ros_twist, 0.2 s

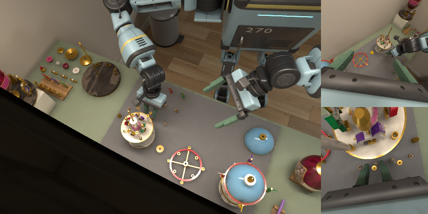R 403 -449 81, 32 -11 -94, -33 -94 0, 28. L 477 -208 367, 26 -72 -64, -94 -34 0, 110. Base. Camera 791 -258 1051, -39 -14 -91, -14 99 -9

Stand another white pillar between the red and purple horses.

right_twist: {linear: {x: 0.001, y: 0.000, z: -0.019}, angular: {x: 0.00, y: 0.00, z: 0.00}}
right_gripper: {position: 0.028}
left_twist: {linear: {x: 0.000, y: 0.000, z: 0.000}, angular: {x: 0.00, y: 0.00, z: 0.00}}
left_gripper: {position: 0.110}
cmd_vel: {linear: {x: 0.000, y: 0.000}, angular: {z: 0.00}}
